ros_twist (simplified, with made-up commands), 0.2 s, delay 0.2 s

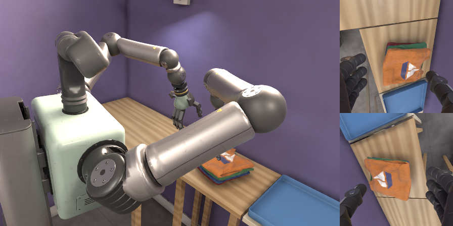R 575 -100 260, 36 7 -93, -93 4 -36, 100, tips 0 -60 145, 23 58 147, 0 58 147, -23 58 147. L 578 132 259, 34 -9 -94, 94 2 34, 99, tips 0 59 145, 23 -57 147, 0 -57 147, -23 -58 147. Base. Camera -103 -667 788, 52 74 -43, 83 -55 6

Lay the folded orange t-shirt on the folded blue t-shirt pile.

finished: true
